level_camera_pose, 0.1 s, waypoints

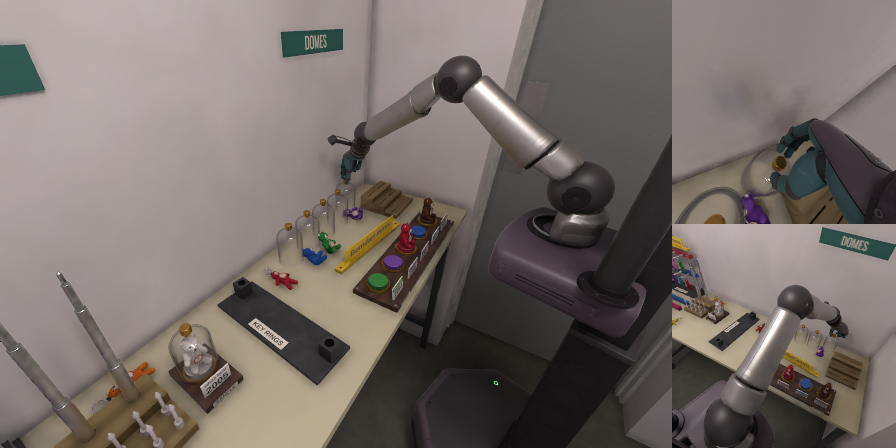R 36 515 1132, -14 99 -2, -13 0 99, 29, tips 15 25 124, 24 69 125, 6 69 125, -10 40 66, -21 39 60. Base. Camera 1499, 0 54 84, 100 0 0
R509629533486599498487500599029t500500500i500500500m500500500r500500500l500500500 B500500500

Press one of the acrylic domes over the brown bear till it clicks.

R509630533486599498487500599029i500501500r500500499
